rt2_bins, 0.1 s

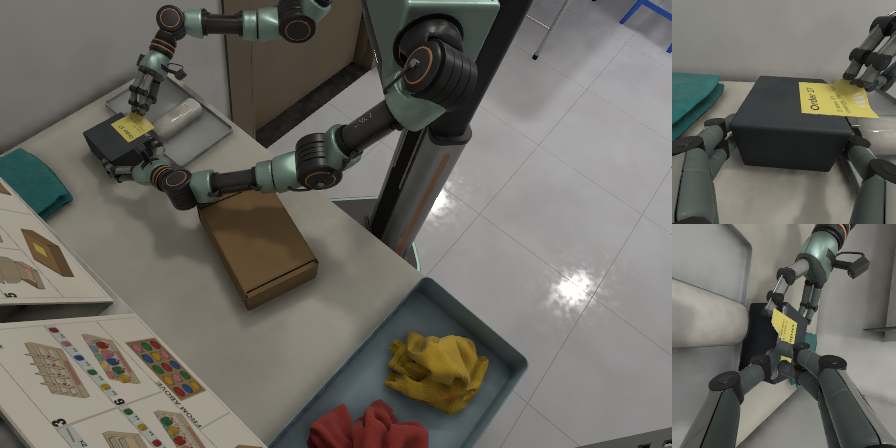R 658 -93 98, 41 78 -48, 22 43 88, 0, tips 0 -12 147, 12 0 145, -12 0 144. L 689 16 52, 61 -72 -34, -77 -64 -1, 104, tips 0 67 144, 12 -55 147, -12 -55 148. Base. Camera 414 835 1080, -18 -49 -86, -98 15 12

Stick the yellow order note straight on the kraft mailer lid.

0 130 129 124 127 129 128 255 128 123 131 128 131 129 128 129 128 128 128 128 128 128 128 74 128 128 128 128 128 128 128 128 128 128 128 128
